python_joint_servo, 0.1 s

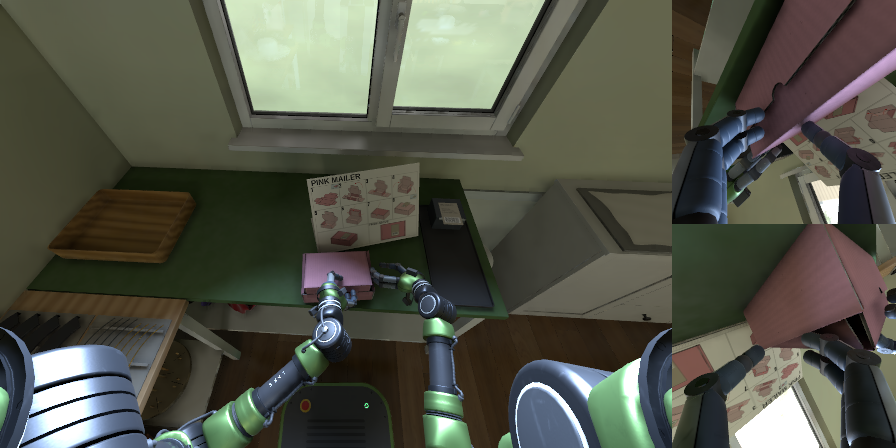R joints 11 -18 107 35 -35 -128, 508 -145 85, 55 76 -34, -68 64 35, 41, tips 0 -30 145, 12 27 147, -12 29 147. L joints -52 -17 115 -65 -62 -74, 437 -27 106, 61 -33 -73, 76 52 40, 40, tips 0 28 145, 12 -29 147, -12 -29 147. Torso joints 616. Base. Head 0 52. Camera 105 0 855, 61 0 -79, 0 -100 0
right.servo_j([0.190, -0.314, 1.863, 0.615, -0.608, -2.229])
right.gripper.move(0.041)
right.move_thumb(0.000, -0.030, 0.145)
right.move_index(0.012, 0.027, 0.147)
right.move_middle(-0.012, 0.029, 0.147)
left.servo_j([-0.899, -0.296, 2.010, -1.134, -1.075, -1.287])
left.gripper.move(0.040)
left.move_thumb(0.000, 0.028, 0.145)
left.move_index(0.012, -0.029, 0.147)
left.move_middle(-0.012, -0.029, 0.147)
torso.move(0.616)
base.move(0.000, 0.000, 0.000)
head.move(0.001, 0.909)

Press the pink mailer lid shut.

right.servo_j([0.253, -0.311, 1.909, 0.653, -0.685, -2.265])
right.gripper.move(0.039)
right.move_index(0.012, 0.024, 0.146)
left.servo_j([-0.874, -0.283, 1.993, -1.036, -1.075, -1.349])
left.gripper.move(0.041)
left.move_thumb(0.000, 0.029, 0.145)
left.move_index(0.012, -0.030, 0.147)
left.move_middle(-0.012, -0.028, 0.146)
